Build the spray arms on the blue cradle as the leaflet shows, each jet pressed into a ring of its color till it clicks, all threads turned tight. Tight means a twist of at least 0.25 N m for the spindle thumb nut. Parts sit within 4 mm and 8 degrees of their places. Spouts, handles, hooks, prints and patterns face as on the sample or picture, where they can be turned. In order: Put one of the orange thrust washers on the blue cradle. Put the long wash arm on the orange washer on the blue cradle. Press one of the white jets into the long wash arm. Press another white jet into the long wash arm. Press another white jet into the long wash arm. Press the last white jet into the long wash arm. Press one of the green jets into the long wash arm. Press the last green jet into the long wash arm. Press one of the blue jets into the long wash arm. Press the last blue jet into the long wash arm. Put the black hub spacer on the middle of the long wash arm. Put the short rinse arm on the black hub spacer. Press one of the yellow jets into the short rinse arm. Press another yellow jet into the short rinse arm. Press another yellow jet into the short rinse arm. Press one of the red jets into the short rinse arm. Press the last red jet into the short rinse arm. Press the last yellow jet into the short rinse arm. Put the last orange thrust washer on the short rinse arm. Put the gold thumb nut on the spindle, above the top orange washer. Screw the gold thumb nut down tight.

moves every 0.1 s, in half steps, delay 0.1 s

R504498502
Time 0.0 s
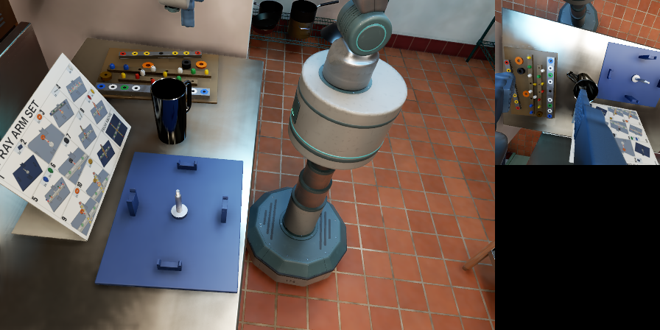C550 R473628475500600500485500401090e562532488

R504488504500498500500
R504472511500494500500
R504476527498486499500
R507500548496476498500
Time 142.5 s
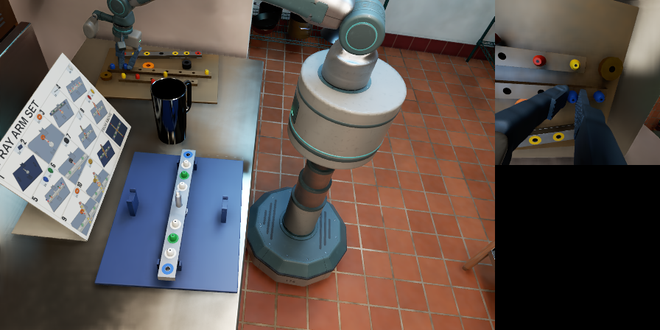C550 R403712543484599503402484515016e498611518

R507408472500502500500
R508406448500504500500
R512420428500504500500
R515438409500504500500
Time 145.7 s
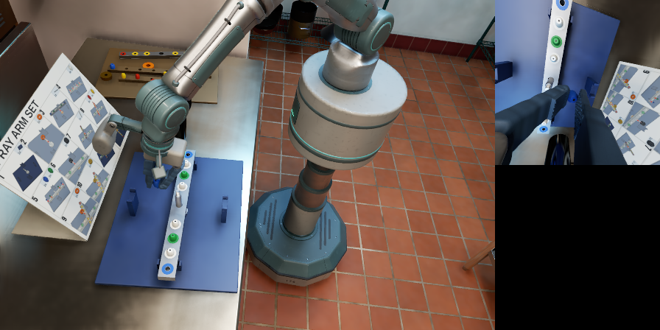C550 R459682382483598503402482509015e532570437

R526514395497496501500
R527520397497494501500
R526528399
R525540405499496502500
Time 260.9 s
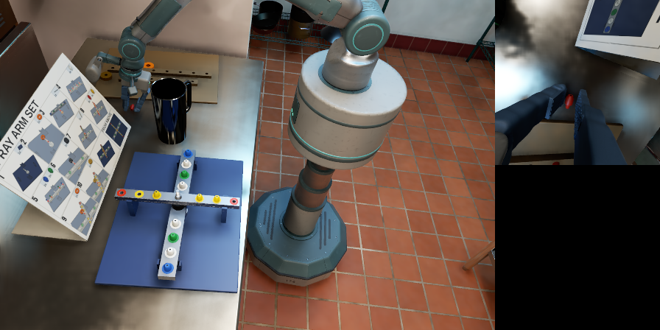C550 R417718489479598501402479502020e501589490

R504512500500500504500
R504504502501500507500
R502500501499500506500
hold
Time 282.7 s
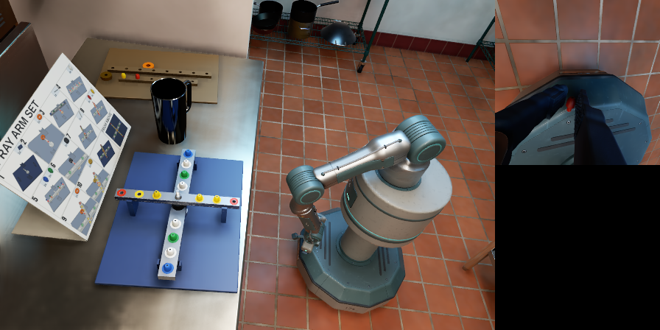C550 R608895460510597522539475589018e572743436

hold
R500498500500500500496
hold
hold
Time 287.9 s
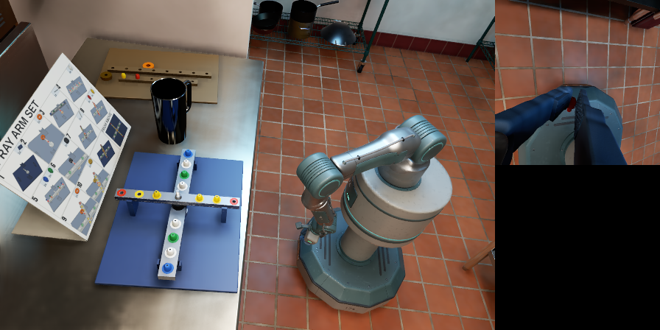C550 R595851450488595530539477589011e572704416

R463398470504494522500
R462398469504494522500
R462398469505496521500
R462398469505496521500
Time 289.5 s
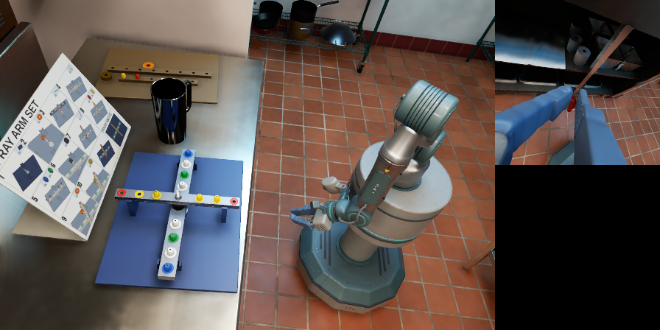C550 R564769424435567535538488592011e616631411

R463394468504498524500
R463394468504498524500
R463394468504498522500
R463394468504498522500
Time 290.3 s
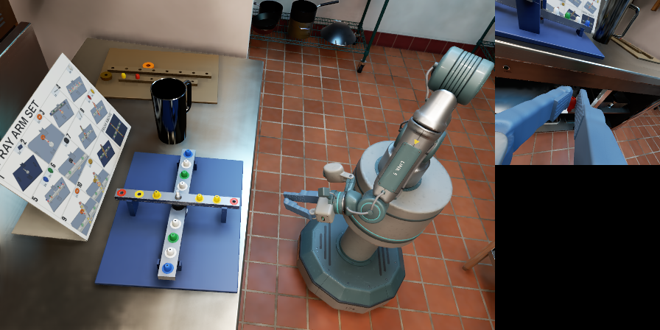C550 R548725410417542536537495593011e633616424

R462394469504498522500
R458396468504498524500
R454400466504498524500
R448406465504498520500
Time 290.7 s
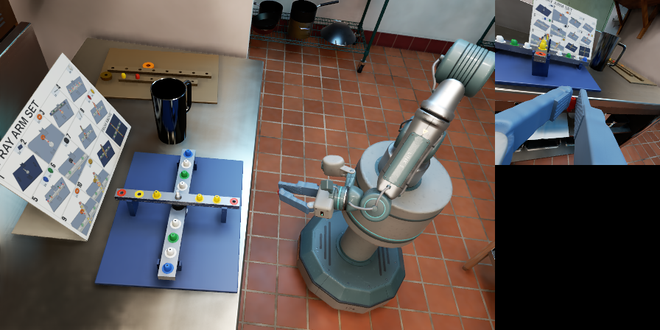C550 R540704403411528536536498593011e637614428

R439414465504498515500
R425428467
R416444467500500504500
R412468471
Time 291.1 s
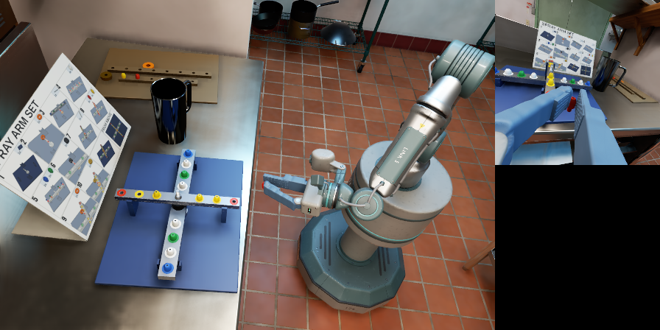C550 R524685395408518536536500593011e634614428

R416490476
R435516483
R458532490
R479534496
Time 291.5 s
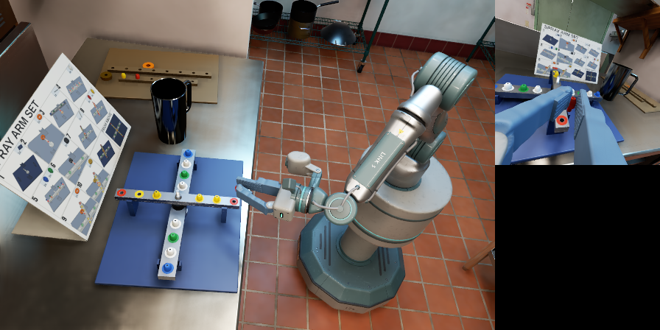C550 R508685390408518536537500593011e625620423

R494526499
R502512501
hold
R502498501
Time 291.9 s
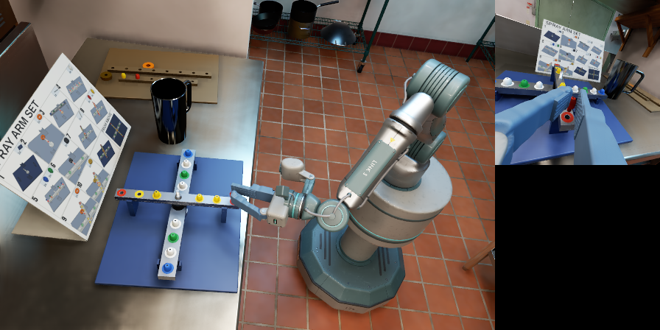C550 R506690389408517536536500593011e621623420

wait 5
R504496502
R505496503
hold
hold
hold
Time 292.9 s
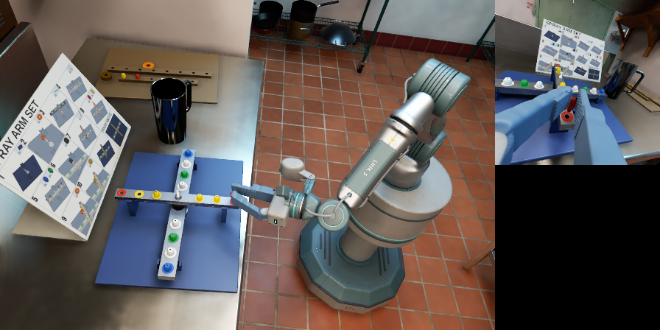C550 R507690389408517535536500593011e622623420

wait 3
R504504502
R504510502
R504512502
R504506502
hold
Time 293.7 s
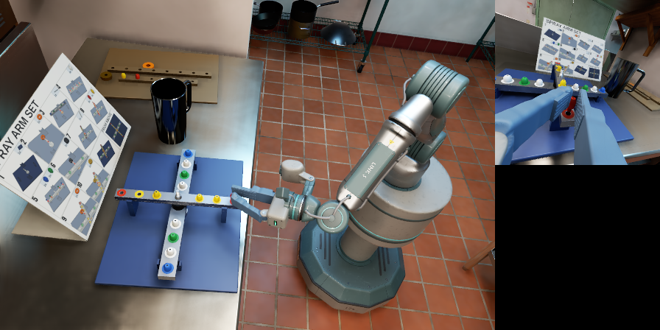C550 R507692389408517535536500593011e621624420

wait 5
R502498501
R502500501
R502504501
R504506502
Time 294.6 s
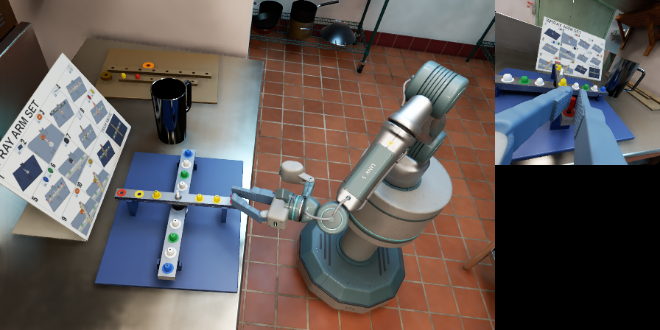C550 R507692389408517535536500593011e621624419

R504506502
R501506503
hold
hold
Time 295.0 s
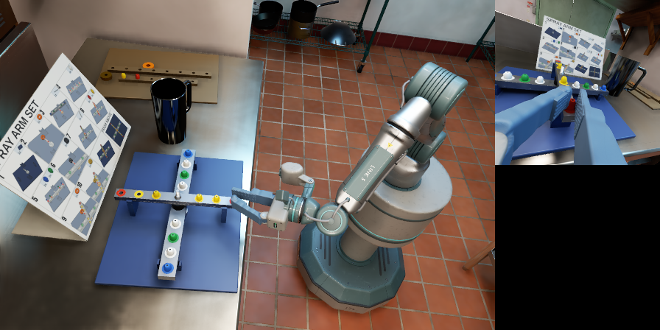C550 R507694389408517535536500593012e620624419

hold
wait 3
R504500502500500500510
hold
hold
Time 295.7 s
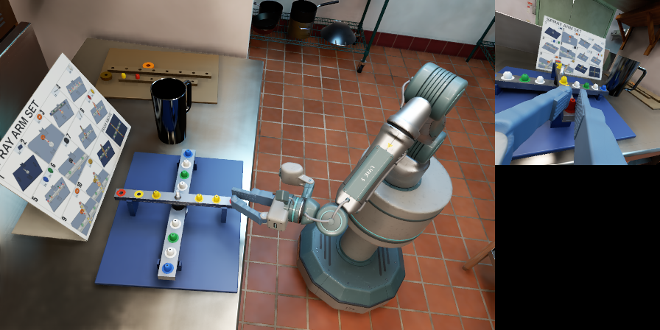C550 R507694389408517535536500593012e620624419

R501498503
hold
hold
hold
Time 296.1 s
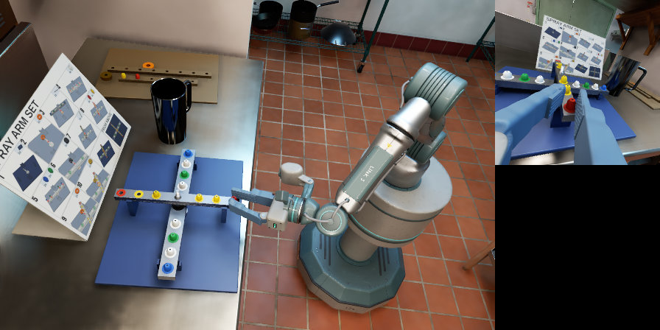C550 R507694389408517535536500593022e620624419

R504498504
hold
R504496504
R503496504
hold
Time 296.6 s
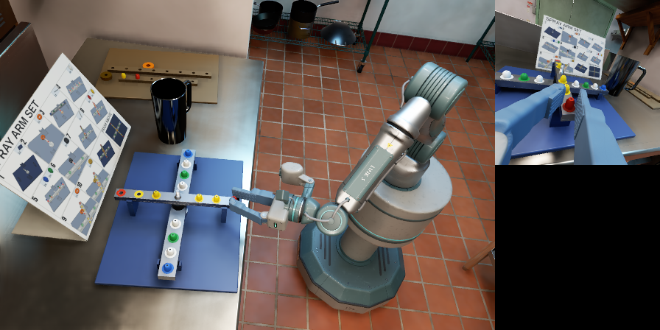C550 R507694390408517535536500593022e620624419

R501496503
R502492501
R504488502
R504484502
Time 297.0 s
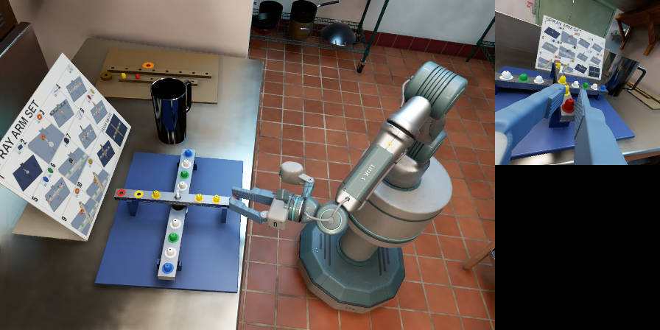C550 R507694390408517535536500593022e620624419

R504486502
hold
R502496501
hold
hold
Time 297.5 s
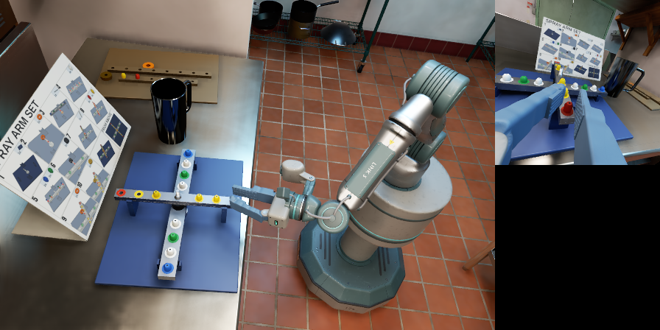C550 R507692390408517535536500593022e621623420

R504484502498498495500
R503474504496498487500
R503478504492496467500
R502492501489494450500
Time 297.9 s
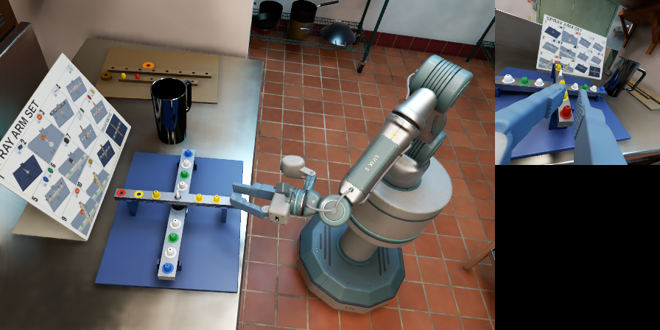C550 R507690390409522534535500594022e623621422

R502494501486494439500
R501494498484494434500
R501492498485494432500
R504496497488494431500
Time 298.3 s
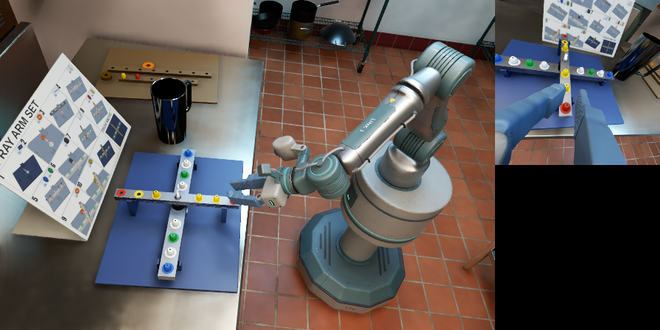C550 R507688390428564526529494595022e625617429

R505496498489494429500
R508494497490496430500
R508494497492496436500
R510498498494498441500
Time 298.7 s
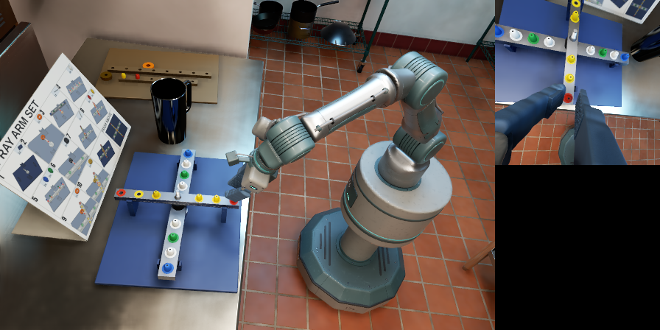C550 R507687389467592519521488597022e612625428

R511502501495500448500
R510506503497500456500
R509514504499500470500
R509524504
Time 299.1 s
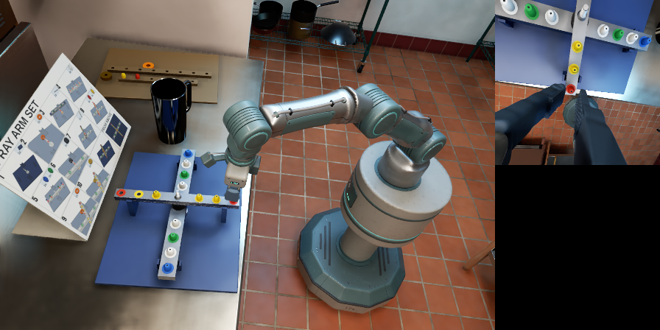C550 R508688389499599515515485598022e592645423

R511516505
R509506504
hold
hold
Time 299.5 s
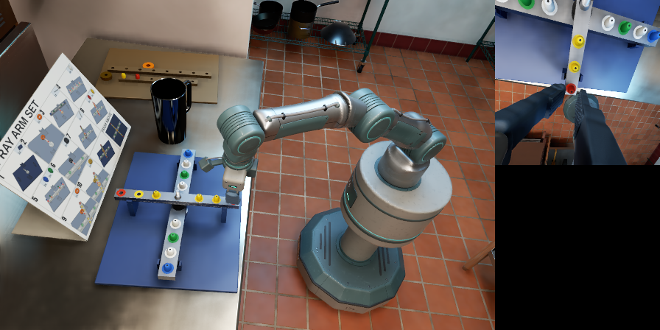C550 R509691389502599515515485598022e589649422

hold
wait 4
R505498503
hold
hold
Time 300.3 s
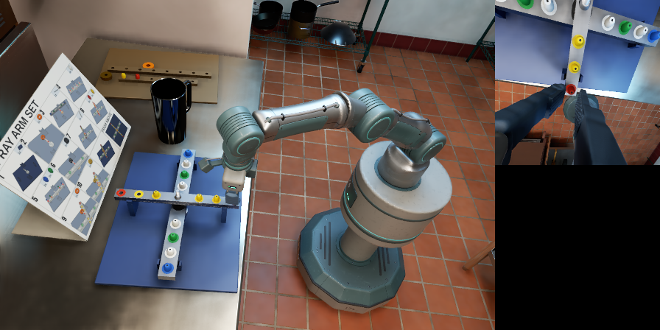C550 R509691389502599515515484598022e589649422

hold
R504514504
R505532507
R506534505
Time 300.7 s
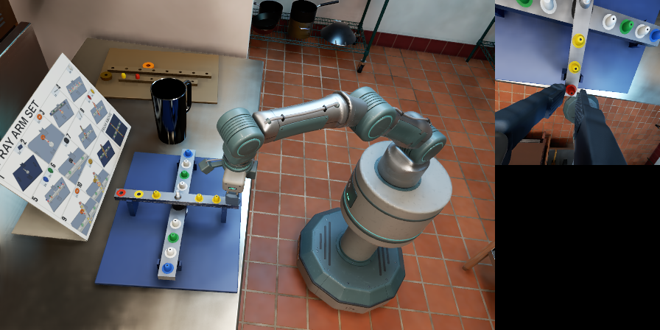C550 R509693389502599515515484598022e590648422

R504526500
R503512499
hold
hold
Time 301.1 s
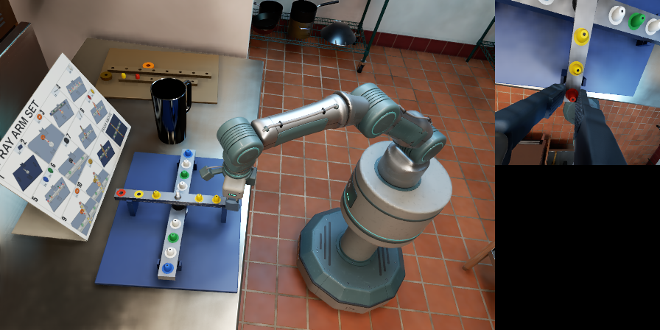C550 R509698389502599515515484598022e591645423

R504496502500500500488
hold
hold
hold
hold
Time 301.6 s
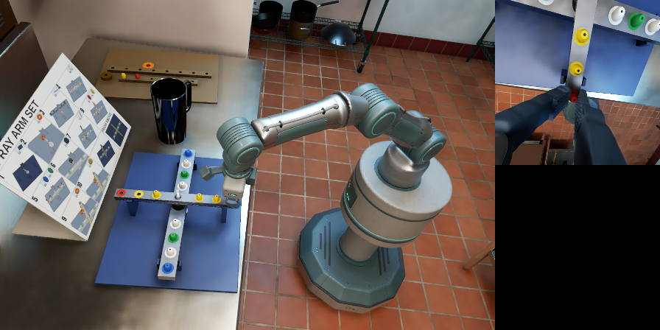C550 R509698389503599516515484598013e591645423

R502498501500500500496
hold
hold
hold
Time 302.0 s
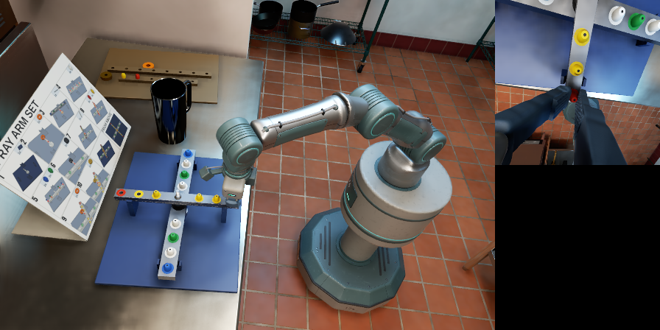C550 R509698389503599516515484598013e591646423

R504498502512500499490
R504498502519500498500
R502502501517500497500
R503502504
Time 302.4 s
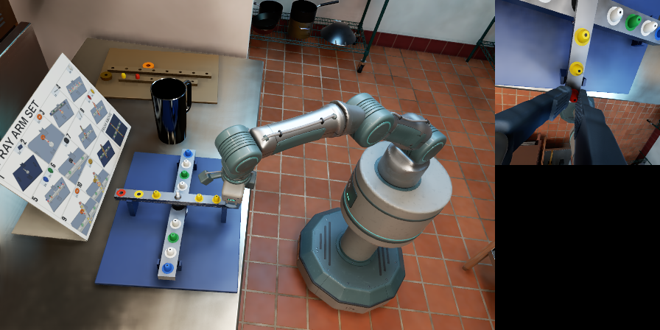C550 R509698389504597524515476596012e589651420

R502508505
R501516507
R501522507
R499528506
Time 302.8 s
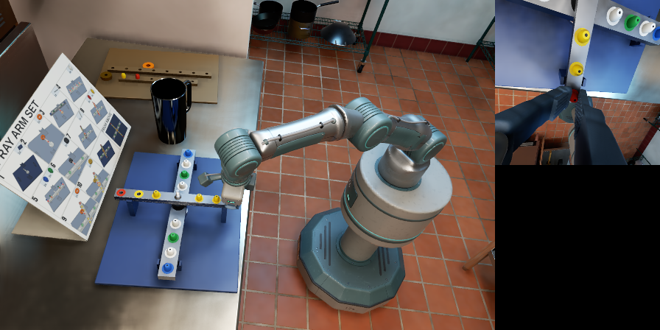C550 R509698389504597525515474596012e588653418

R499528506
R499524506
R499512506
R500500504
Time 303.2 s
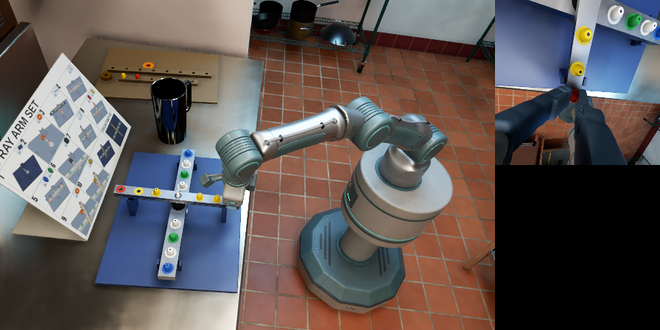C550 R510699389503597525515474596012e588653418

R501494503
R503492504
hold
hold
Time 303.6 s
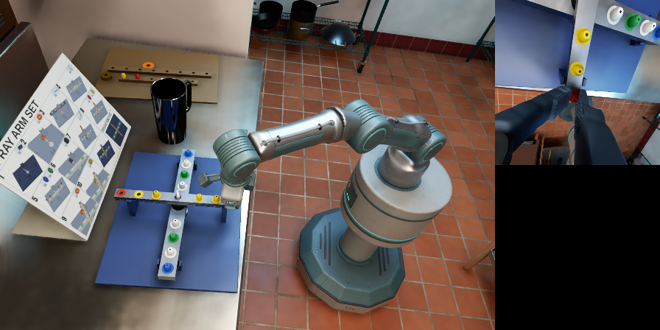C550 R509698389505596526515474595012e587654418

hold
hold
hold
hold
R504500502499500502510
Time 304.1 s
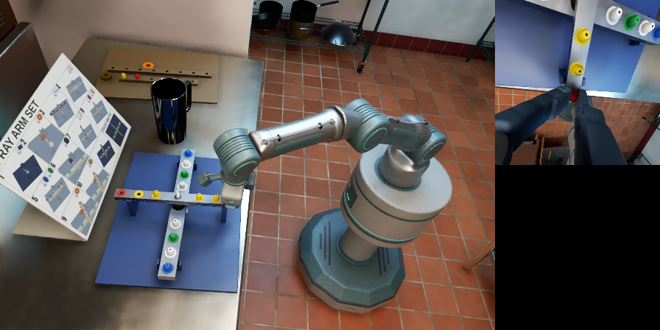C550 R509698389504597526515474595012e588654418

hold
hold
hold
R504496502
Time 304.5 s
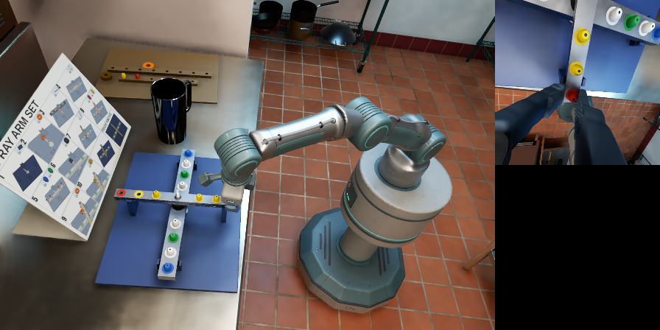C550 R509698389504597525515474595022e588653419

R503488504
R504480504
R504478504
R504482504
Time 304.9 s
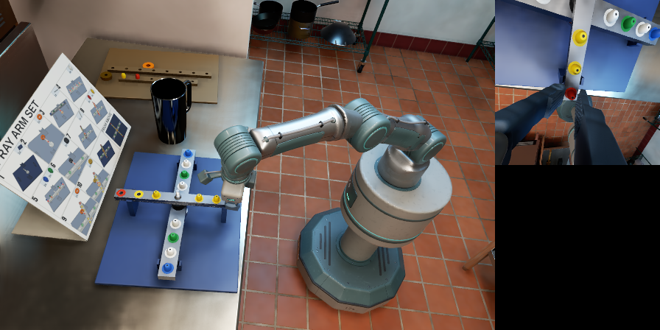C550 R509696389504597525515474595022e588654418

R504490504
hold
hold
hold
R504496502
